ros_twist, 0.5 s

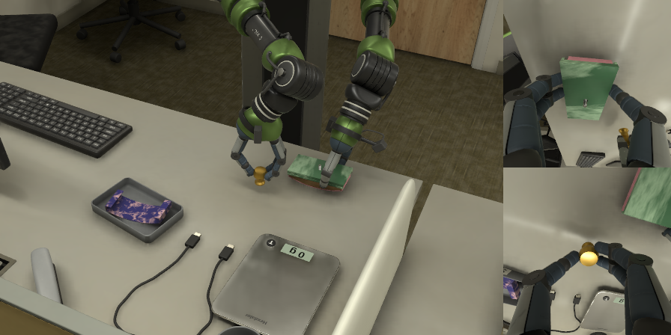R 535 -71 66, 1 0 -100, 8 100 0, 21, tips 0 -19 145, 12 19 146, -12 19 146. L 500 84 35, -10 -20 -97, 91 -42 0, 60, tips 0 38 145, 12 -39 147, -12 -38 146. Base. Camera 1580 -72 907, -78 -1 -62, -1 100 0

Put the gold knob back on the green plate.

right_twist: {linear: {x: -0.017, y: 0.052, z: 0.026}, angular: {x: 0.01, y: 0.02, z: 0.90}}
right_gripper: {position: 0.006}
right_thumb: {thumb_x: 0.000, thumb_y: 0.000, thumb_z: 0.000}
right_index: {index_x: 0.000, index_y: 0.000, index_z: 0.000}
right_middle: {middle_x: 0.000, middle_y: 0.000, middle_z: 0.000}
left_twist: {linear: {x: 0.000, y: 0.001, z: 0.000}, angular: {x: 0.00, y: 0.00, z: 0.00}}
left_gripper: {position: 0.063}
left_thumb: {thumb_x: 0.000, thumb_y: 0.042, thumb_z: 0.006}
left_index: {index_x: 0.000, index_y: -0.033, index_z: 0.003}
left_middle: {middle_x: 0.000, middle_y: -0.032, middle_z: 0.004}
cmd_vel: {linear: {x: 0.000, y: 0.000}, angular: {z: 0.000}}
